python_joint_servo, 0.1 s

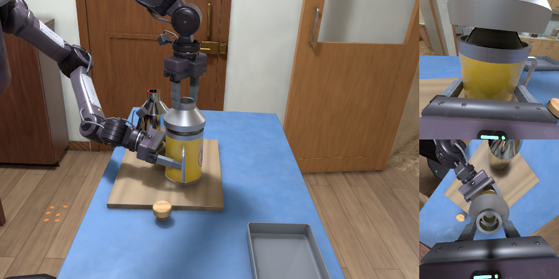R joints 124 -5 -136 70 -54 47 -144, 573 -8 247, 0 0 -100, 77 64 0, 55. L joints 42 29 -97 92 46 -32 -132, 574 -8 83, 92 -34 -21, -34 -94 0, 102. Torso joints 780. Base. Camera 450 -925 613, 18 87 -46, 98 -18 5
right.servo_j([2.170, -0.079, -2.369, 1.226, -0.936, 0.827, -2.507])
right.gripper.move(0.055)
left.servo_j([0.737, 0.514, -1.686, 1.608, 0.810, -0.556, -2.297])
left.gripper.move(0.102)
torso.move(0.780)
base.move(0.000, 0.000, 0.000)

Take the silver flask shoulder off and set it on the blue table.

right.servo_j([2.226, -0.084, -2.374, 1.214, -0.958, 0.890, -2.529])
right.gripper.move(0.045)
left.servo_j([0.737, 0.514, -1.686, 1.607, 0.811, -0.555, -2.296])
left.gripper.move(0.092)
